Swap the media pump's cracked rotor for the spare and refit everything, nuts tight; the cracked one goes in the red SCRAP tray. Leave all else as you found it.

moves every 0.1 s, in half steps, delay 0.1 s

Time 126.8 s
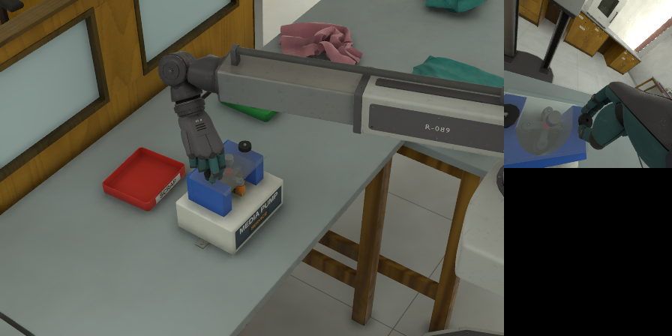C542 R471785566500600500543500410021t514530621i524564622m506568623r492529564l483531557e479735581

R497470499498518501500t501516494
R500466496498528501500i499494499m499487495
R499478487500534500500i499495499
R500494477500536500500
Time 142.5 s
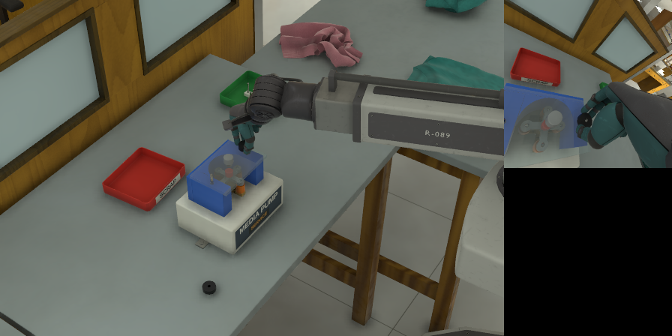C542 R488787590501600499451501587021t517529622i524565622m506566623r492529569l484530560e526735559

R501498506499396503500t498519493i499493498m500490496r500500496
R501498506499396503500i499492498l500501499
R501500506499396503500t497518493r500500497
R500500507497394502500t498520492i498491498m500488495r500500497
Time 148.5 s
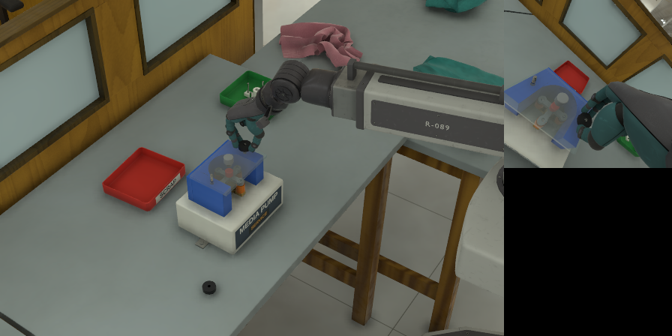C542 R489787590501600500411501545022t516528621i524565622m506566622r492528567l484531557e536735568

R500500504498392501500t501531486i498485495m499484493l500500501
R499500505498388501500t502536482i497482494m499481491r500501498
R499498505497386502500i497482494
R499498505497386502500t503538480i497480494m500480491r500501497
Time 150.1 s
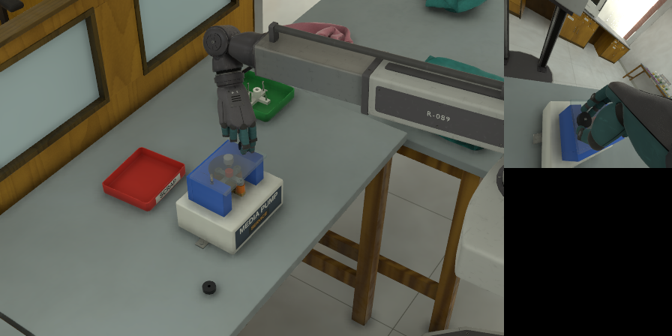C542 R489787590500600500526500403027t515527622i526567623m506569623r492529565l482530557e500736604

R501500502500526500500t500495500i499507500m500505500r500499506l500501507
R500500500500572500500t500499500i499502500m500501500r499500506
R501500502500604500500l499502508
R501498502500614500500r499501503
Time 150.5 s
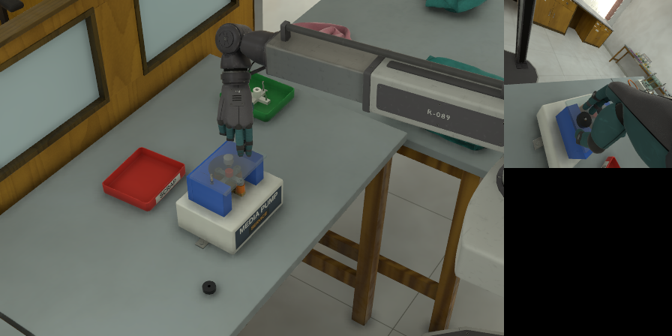C542 R489787590500600501490501401038t515521622i524574623m506575623r492529572l482531564e506736605

R501498502501614502500r500501503l500501506
R501498502501614502500r500501502l500501502
R501500502501616502500r500501502l501501502
R501500502501616502500r500501502
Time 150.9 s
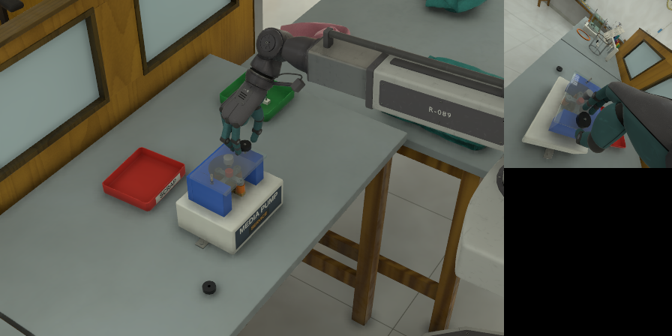C542 R489787590501600500417501444037t515522622i524574623m506574623r492530576l482532569e527735597

R500500500501612502500
R500500500502608503500
R498498501504606502500l500500501
R498498501503604501500
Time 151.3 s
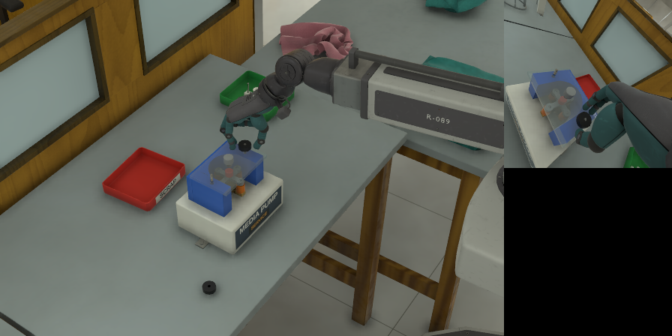C542 R489787590501600499403501525037t515522622i524574623m506574623r492531578l482532570e538735578

R498498501503604501500
R499500503503610501500
R498500504502614499500
R498500504502614499500
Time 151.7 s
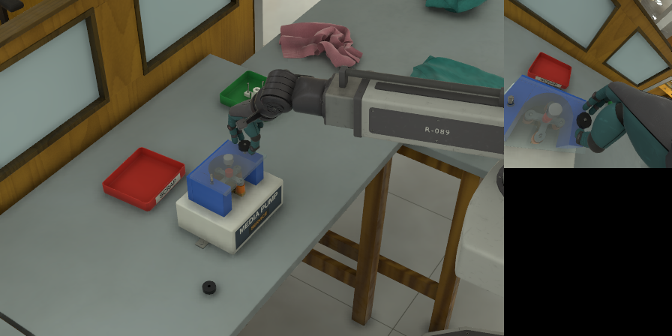C542 R489787590500600499452501587037t515522622i524574623m506574623r492531578l482532570e531735562

R499498503503614498500
R500500504502616496500
R500500504501616497500
R499500503501616497500
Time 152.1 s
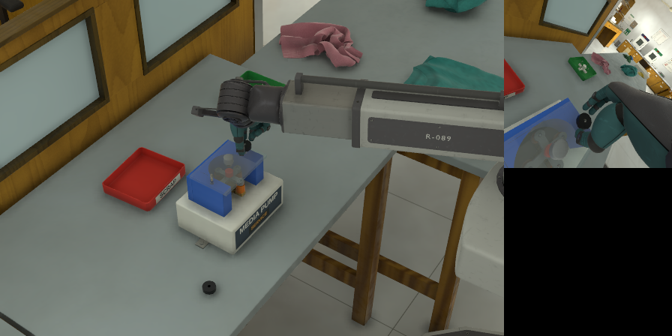C542 R489787591499600499536501593037t515522622i524574623m506574623r492531578l482532570e510735557

R499500503501606497500t500501500i500498500m500498500
R499500503499576498500t500504500i500495500m500495500
R499498503499544498500i500495500
R501498502499520498500t500504500i500495500m500495500
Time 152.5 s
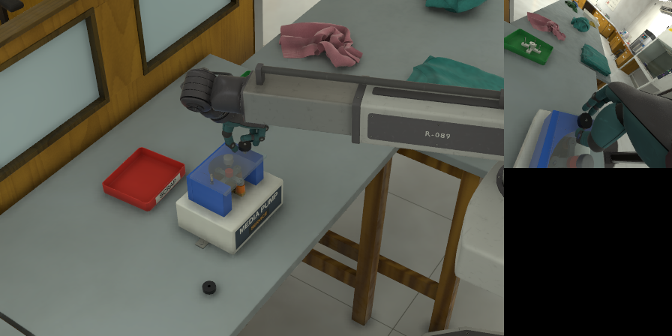C542 R489787590499600500587501550032t515524622i524571623m506571623r492531578l482532570e492736566

Rt499504500i500495500m500495500
Ri500496500m500495500
Rt500508498i499495499m500496499r500500499
R499500503500488500500t503526489i498487496m499487494r500499496l501500497
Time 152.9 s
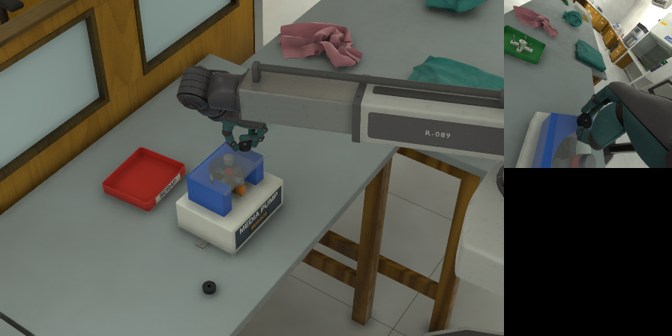C542 R489787590499600500589500546025t515526622i524566623m506567623r492531578l482532570e490736567

R499500503500446500500t505540479i497479493m499480490l502499496
R499500503500406500500m499480490r500499496
R501498502500388500500t504539479i497479493m499478490r500499496l502499496
R501498502500384500500t504538480i497480493m499479490r500499496l501499496
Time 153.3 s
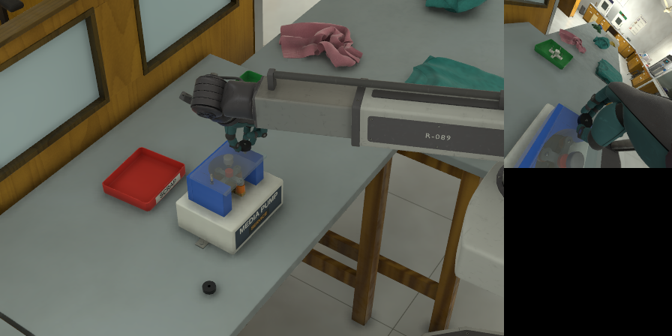C542 R488787590500600500557500582020t516529621i524563622m506565622r492530575l483531566e497736561

R502500503500384500500t503535483i497483495m499481492r500499496l501499496
R504500502501384502500t502530486i497486496m499484493r500499496l501499496
R501500502499386503500t501525490i497490497m498488495r500499496l501500497
R502500503499386503500t499518494i498492498m499491497r500499496l501500497
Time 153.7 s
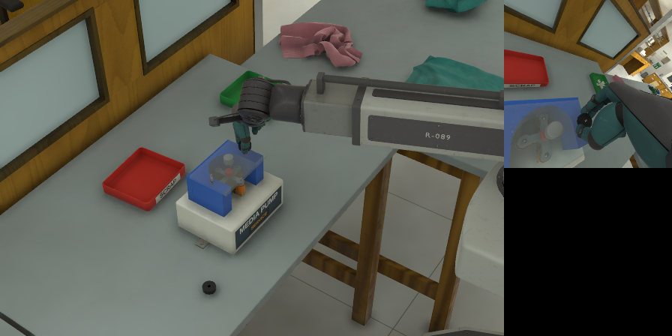C542 R488787590501600500473501596021t517529621i524564623m506565622r492529570l484530561e520735557

R502500503499390503500t498513496i499494499m499493498r500499496
R503500505499394503500t498511496i500495499m500494498r500500496
R503500505499396503500t497512496l500501499
R501500506499398503500t498515495i499492498m500492497
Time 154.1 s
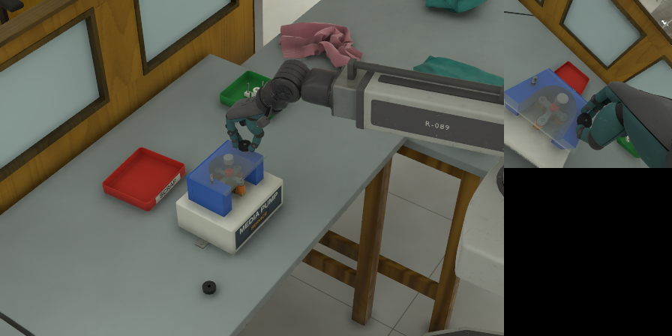C542 R489787590501600500411501545022t517528621i524565623m506566623r492528567l484530558e536735568

R501500506498394501500t499522492i498489497m500488495r499500497
R500500504498388501500t499526489i497486496m499486494l500501500
R499500505498386501500t499527489m499485494
R500500507497384502500t500528488i498486496r500501498
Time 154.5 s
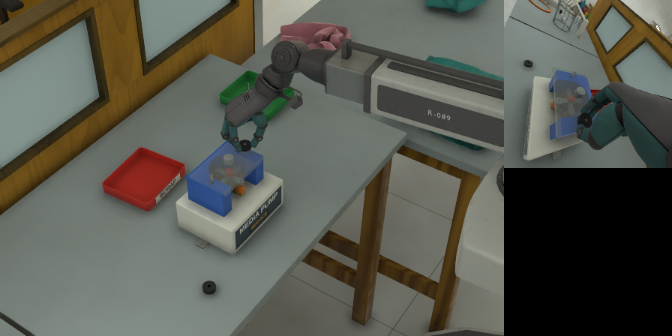C542 R489787590500600502406501465021t517529621i524564623m506565623r492528565l483531557e535735586

R498500508496384500500t499528488m500485494r500501498
R497500506497386499500t499526489
R496500505499384498500t498525490i498487497m500486494
R496500505499386498500t498522492i498489497m500488495
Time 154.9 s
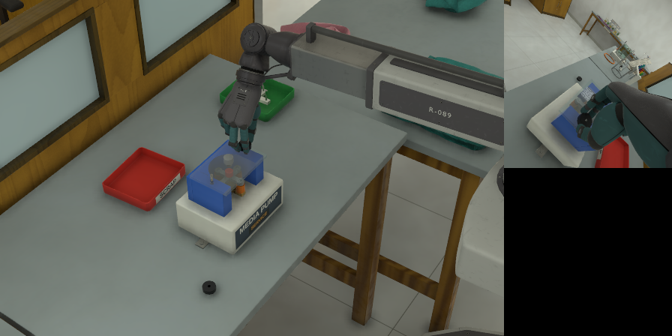C542 R489787590499600501457500410021t517529621i525564623m506566623r492529564l483531557e519736602

R496500505499410498500t499510497i499495499m500494498r500500499
R498500504499444498500t501500500i499500500m500499500r500500501l500500501
R498500504499472498500t500499500i500501500m500501500r499500500l500500501
Rr500500499l501500500
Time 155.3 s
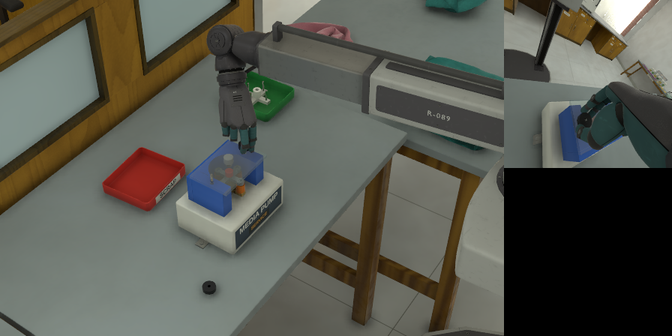C542 R489786590499600501524501403023t518528622i525565623m506567623r492529565l483531557e501736604

R499500503499498498500t499499500m500501500r500500499l500500499
Rt499498500i500501500m500501500
Rt498494500i499505500m500505500r500500502l500500502
Rt498494500i499507500m500506500r500500503l500500504
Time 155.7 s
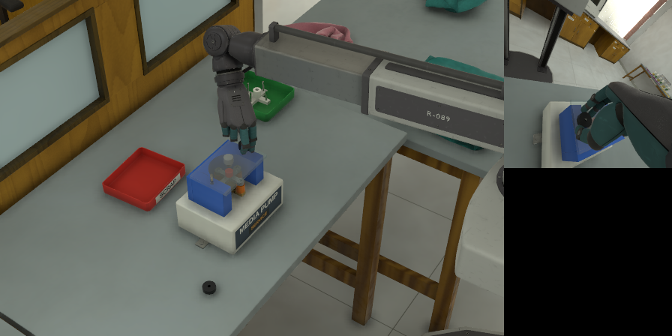C542 R489786590500600500526500403027t518526622i525567623m506569623r492529565l483531556e500736604

R498500501500526500500t498496500r499502509l500500507
R498500501500572500500m500502500l500501510
R501500502500604500500r500501506l500500505
R504498502500614500500r500501504l500500503
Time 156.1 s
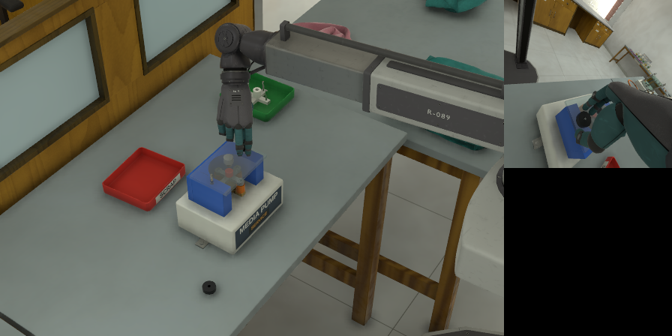C542 R488787590500600501501501400038t516521622i524574623m506574623r491530572l482531563e506736605

R501498502501616502500r500501503l500501502
R501498502501616502500r500501503l500501505
R501500502501614502500
R501500502501614502500
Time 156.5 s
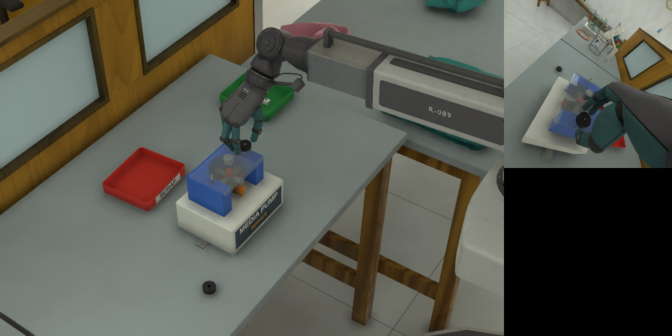C542 R489786590501600500424501435038t515521622i524574623m506574623r491531577l482532567e527735597

R500500500501614502500
R500500500501612502500
R500498500504608502500
R501498502503604501500
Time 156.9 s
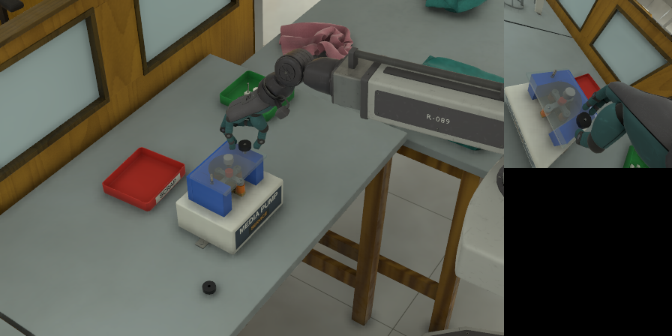C542 R489787590501600499401501516038t515521622i524574623m506574623r492531578l482532570e538735578

R499500503503606501500
R497500502503610501500
R497500502503614501500
R499500503503614498500
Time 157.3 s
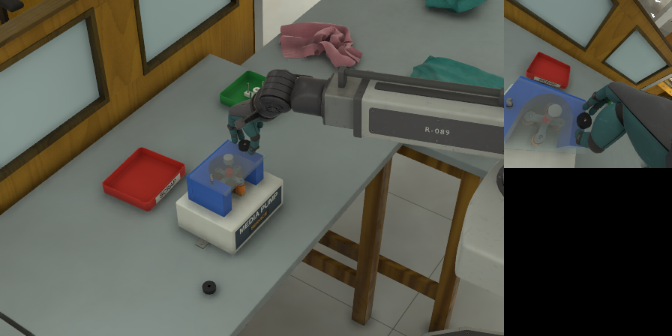C542 R489787590500600499444501583038t515521622i524574623m506574623r492531578l482532570e531735562

R500498504502616496500
R499498505501616497500
R499500503501616497500
R499500503501614497500
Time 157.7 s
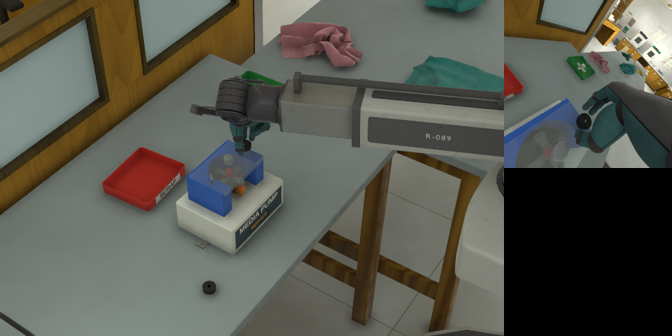C542 R489786591499600499538501592038t515521622i524574623m506574623r492531578l482532570e509735557

R499500503501604497500t500502500i500496500m501497500
R499500503499574498500t500505500i500494500m501494500
R502500503499542498500t500509500i500494500
R502498503499518498500t500504501i500494500m500494500
